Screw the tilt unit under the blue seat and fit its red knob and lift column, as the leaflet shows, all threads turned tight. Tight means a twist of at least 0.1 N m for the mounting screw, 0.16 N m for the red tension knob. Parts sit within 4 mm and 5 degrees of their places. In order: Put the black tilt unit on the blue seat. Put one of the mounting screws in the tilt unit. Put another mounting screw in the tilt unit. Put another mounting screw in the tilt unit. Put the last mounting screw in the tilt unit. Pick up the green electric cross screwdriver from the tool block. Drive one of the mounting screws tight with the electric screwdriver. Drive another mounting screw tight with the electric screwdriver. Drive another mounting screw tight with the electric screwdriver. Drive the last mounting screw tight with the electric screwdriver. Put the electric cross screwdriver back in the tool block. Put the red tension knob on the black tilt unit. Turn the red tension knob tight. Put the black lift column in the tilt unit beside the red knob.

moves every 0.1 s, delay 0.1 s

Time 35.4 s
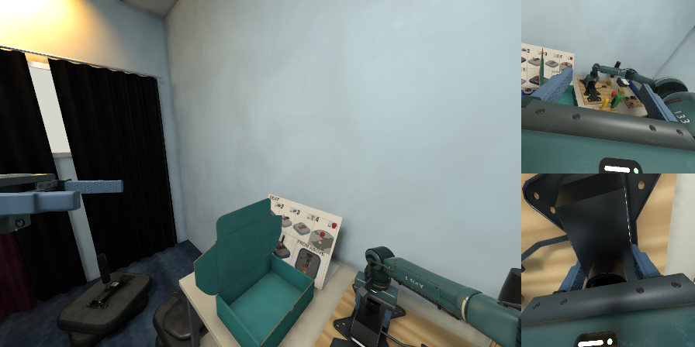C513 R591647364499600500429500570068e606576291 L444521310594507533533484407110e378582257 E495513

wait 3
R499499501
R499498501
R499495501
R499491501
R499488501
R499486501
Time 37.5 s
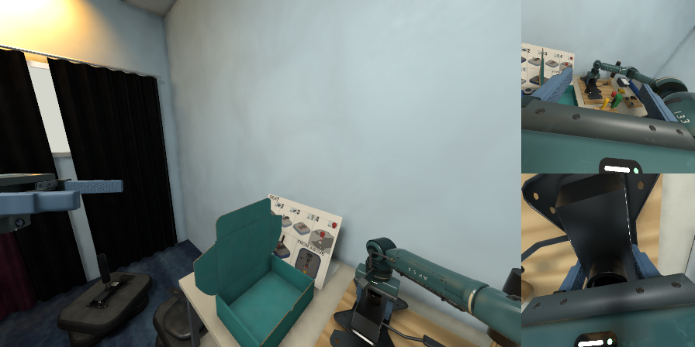C513 R590637362500600499435501576068e609572289 L444521310594507533533484407110e377582256 E495513

R491465482501529500500
R491466483501528500500
R492468483500527500500
R491469483500527500500
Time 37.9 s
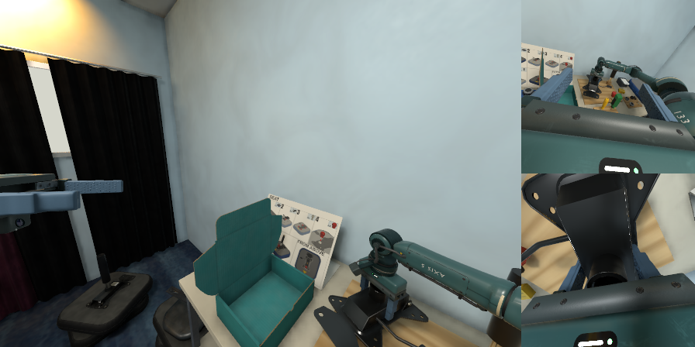C513 R587626355500600500469500595068e614569285 L444521310594507533533484407110e377582256 E495513

R491469483500527500500
R491469483500527500500
R491468483500528500500
R491468482500527500500
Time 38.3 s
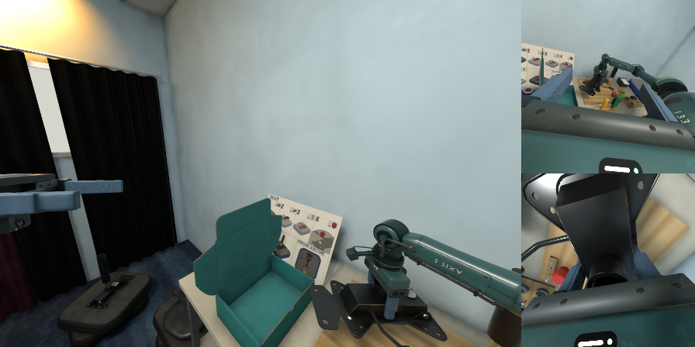C513 R583614347500600500517500599068e619565281 L444521310594507533533484407110e377582256 E495513

R491468481500527500500
R490469481500528500500
R489469480500528500500
R488468478501529500500
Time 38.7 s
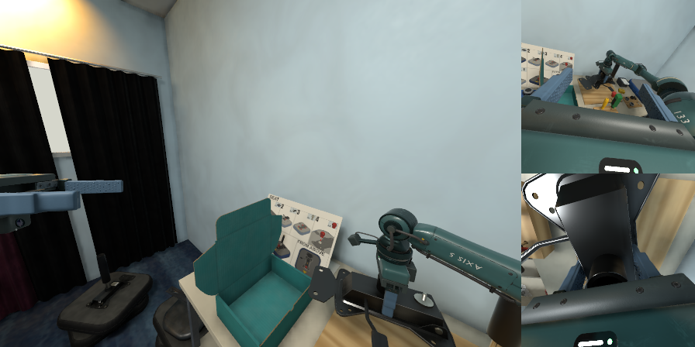C513 R580604340500600500552500585068e621563278 L444521310594507533533484407110e377582256 E495513

R487468476500530500500
R487469476500530500500
R486470475500529500500
R486470475500529500500
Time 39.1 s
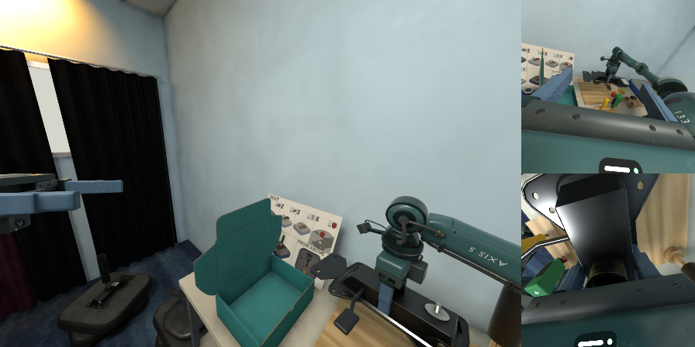C513 R575593330500600500585499553068e623560276 L444521310594507533533484407110e377582256 E495513

R486471475500528500500e502485499
R486473477500526500500e501483500
R489479483500520500500
R493485489500512500500
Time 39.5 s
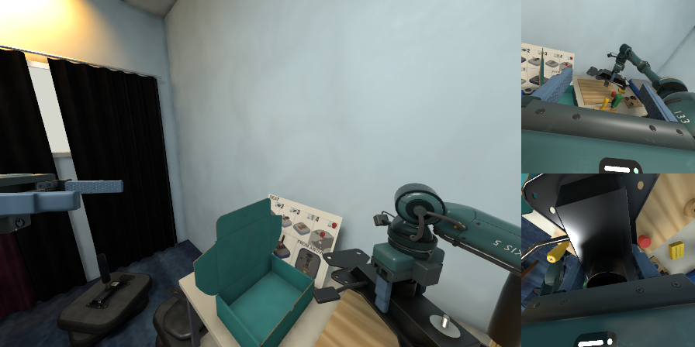C513 R570584320501600500599499514068e624555275 L444521310594507533533484407110e377582256 E495513

R497491495500505500500
Re501494500
R499494499500500501500
hold
